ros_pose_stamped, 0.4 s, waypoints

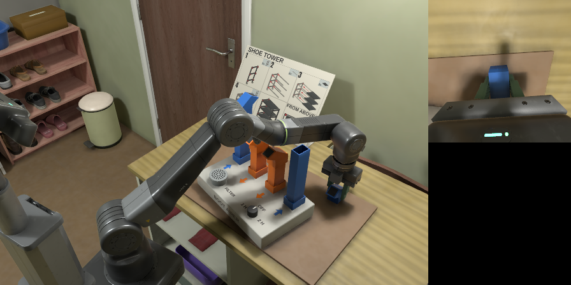R 565 -474 35, 0 0 -100, -19 -98 0, 37. Base. Camera -361 -626 956, 65 44 -62, 53 -85 -5
pose: {position: {x: 0.5654, y: -0.4738, z: 0.0348}, orientation: {x: -0.996, y: 0.094, z: 0.001, w: 0.001}}
gripper: {position: 0.0372}
base: {forward: 0.0000, left: 0.0000, turn_left: 0.000}

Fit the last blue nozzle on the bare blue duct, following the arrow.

pose: {position: {x: 0.5654, y: -0.4738, z: 0.0598}, orientation: {x: -0.996, y: 0.093, z: -0.001, w: 0.000}}
gripper: {position: 0.0273}
base: {forward: 0.0004, left: 0.0001, turn_left: 0.000}
